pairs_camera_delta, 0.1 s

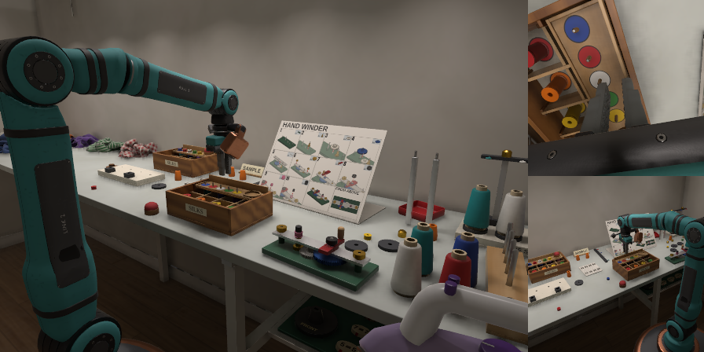R -129 -16 1171, 1 96 26, 69 -20 70, 16. Base. Camera 1220, -1 -96 -26

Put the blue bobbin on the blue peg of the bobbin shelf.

position x=-63 y=-13 z=+17 rotation rx=+0.1 ry=+9.9 rz=+3.0 grip=+22 | base forward=+0 left=+0 turn_left=+0.0
